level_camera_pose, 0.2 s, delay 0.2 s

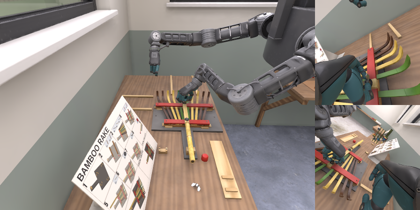R -6 469 1091, 0 100 0, -4 0 -100, 25, tips 16 19 106, 16 75 108, 6 43 74, -10 40 66. L 163 607 983, 0 100 0, 95 0 31, 4, tips 18 -33 106, 18 -61 107, 6 -43 73, -10 -40 65. Base. Camera 650, 0 54 84, 100 0 0
R499617523500600500496500400025t500500500i500500500m500500500r500500500 L541652496500600500595500531004t500500500i500500500m500500500r500500500 B500500500

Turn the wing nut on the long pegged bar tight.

L540652496500600500591500459000t500497499i501502499m500500495r500500496
